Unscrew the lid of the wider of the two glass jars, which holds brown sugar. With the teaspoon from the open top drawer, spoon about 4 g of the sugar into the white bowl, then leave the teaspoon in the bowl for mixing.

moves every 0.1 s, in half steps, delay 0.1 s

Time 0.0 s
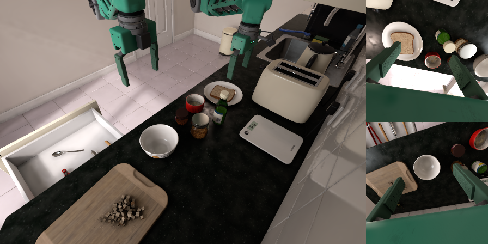C547 R468584375500600500566500575104e427557452 L553601412500600500434500425104e522562497

hold
E510503
E535510
E567519
E590525
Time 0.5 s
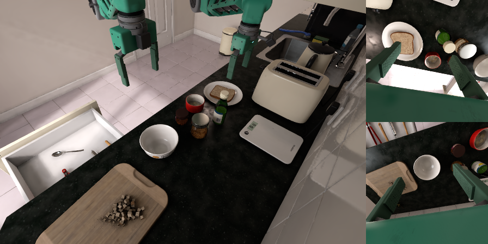C547 R468584375500600500566500575104e427557452 L553601412500600500434500425104e522562497

E592525
E571519
hold
hold
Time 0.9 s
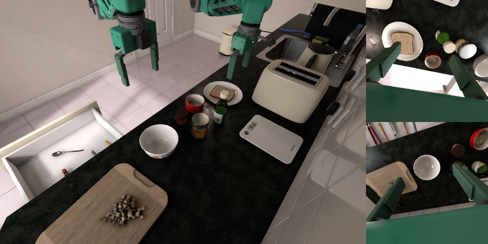C547 R468584375500600500566500575104e427557452 L553601412500600500434500425104e522562497

hold
hold
hold
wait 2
B500495500
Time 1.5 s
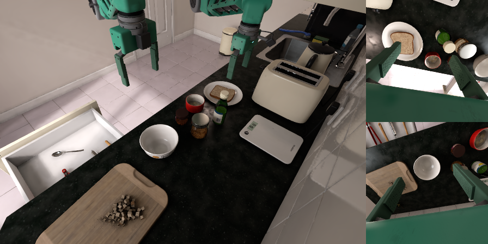C547 R468584375500600500566500575104e427557452 L553601412500600500434500425104e522562497

B500484500
B500473500
B500472500
B500482500
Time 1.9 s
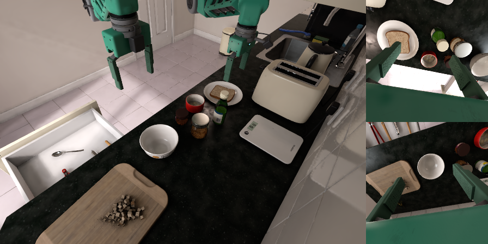C547 R462584368500600499566500575104e421557445 L547601405500600500434500425104e516562491

B502488500
B506481500
B512466499
B515454499
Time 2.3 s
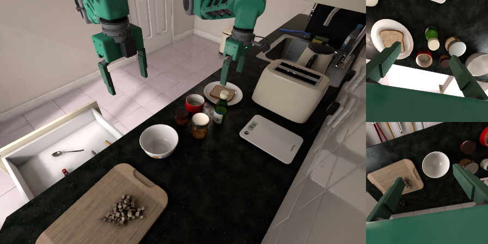C547 R459584361500600500566500575104e417557438 L544601398500600500434500425104e512563483

B516450499
B514454500
B511464500
B506481500
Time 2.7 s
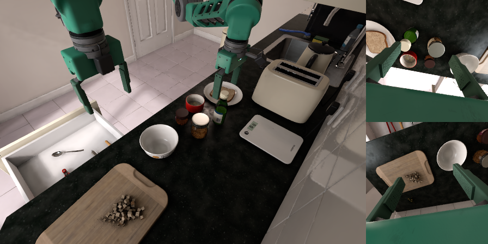C547 R450584342500600499566500575104e409557420 L535601379500600500433500425104e504562465

hold
hold
hold
hold
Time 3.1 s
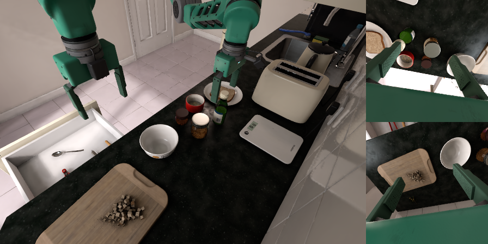C547 R450584341500600500566500575104e409557419 L535601378500600500433500425104e504562464

hold
R489504486495494507500 L498500500500508500500
R477510468489488515500 L496500501500520500500
R459518437479478529500 L494500501500538500500
R445522411469468539500 L492502502500552500500
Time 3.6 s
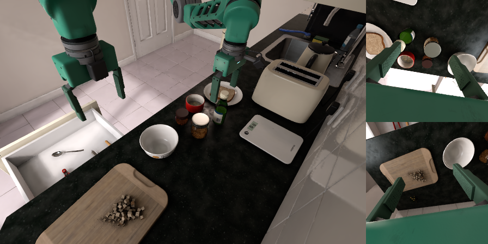C547 R447585338494600495563507578104e410558417 L535601378500600500428500431104e503562464

R440520384461460549500 L488502500500568500500
R444512366456454554500 L486502501500578500500
R460498355452448555500 L484502501500584500500
R482486353450444553500 L486500503500586500500
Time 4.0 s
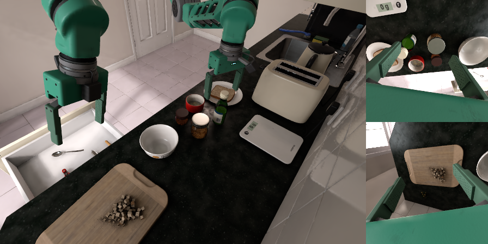C547 R437588316470590468534542584104e412566413 L533601378500600500405500468104e502561465

R512474357449442549500 L484502503500586500500
R539466359448440547500e506526491 L486502503500586500500
R565460368448438543500e506520491 L486502501500586500500
R590458380449436541500e507518493 L486500501500586500500
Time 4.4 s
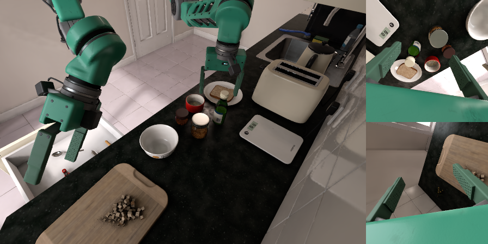C547 R439584290464562431486570570104e414571410 L530602379500600500403500523104e501560467

R614458397450434537500 L484502503500586500500
R633460414452430534500 L484502503500586500500
R654464434453428532500e503514495 L486502501500586500500e493484507
R666470454455426530500e511514485 L486502501500586500500
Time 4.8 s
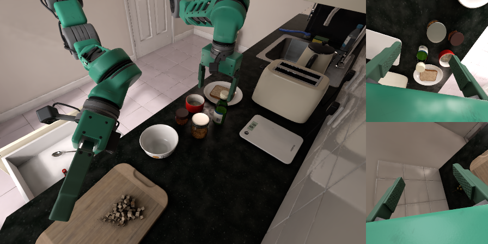C547 R460576271488531406446578532104e416575408 L527602379500600500430500571104e500558468

R679474476455424528500e514510481 L486500501500586500500
R679484498458426525500e516506478 L486502503500584500500e497496505
R670492521464430522500 L486500503500578500500
R653500532469436519500e508496490 L488502502500570500500e495488505
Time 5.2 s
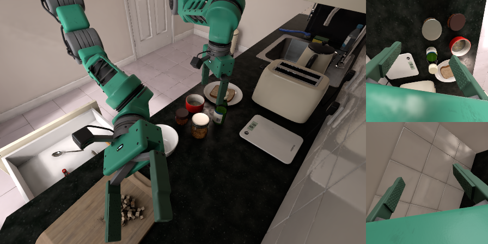C547 R493572267530506405429568482104e419575404 L524602380500600500478500598104e499556469

R637506541473440516500 L488502502500564500500
R625508550472444514500 L490502500500562500500
R618508560474444511500e521424473 L490500500500560500500
R622518579474438513500e524450469 L488502502500562500500e498502500
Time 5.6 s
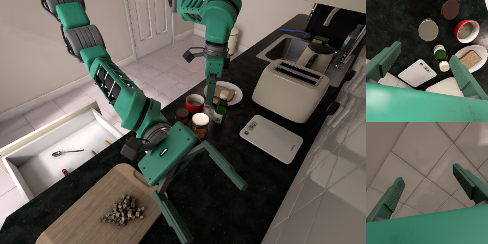C547 R517573274562495421436554446104e423565399 L522603380500600500520500598104e498554470

R636532605473428518500 L486502503500572500500
R633538624473422518500 L486500501500576500500
R620550639473416516500 L488502500500574500500
R598554649473414516500e526498468 L490502502500560500500e495480505
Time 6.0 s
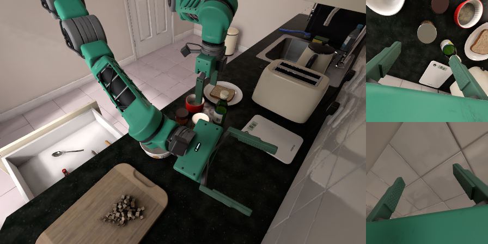C547 R541578293590492457463537415104e429562392 L520603380500600500561500579104e497554471

R575558656473414516500 L494500501500542500500
R551560659473414516500 L494500501500526500500
R526562658472414514500 L498500500
R501562655472412514500e542490455
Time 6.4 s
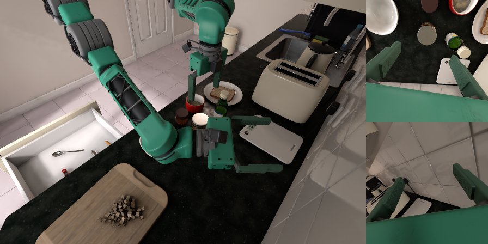C547 R554588322599498511511519402104e436562384 L519603380500600500580500560104e496552472

R477564648474412513500 Le500500500
R454564636476412513500
R433558622476414511500
R411558606473412510500
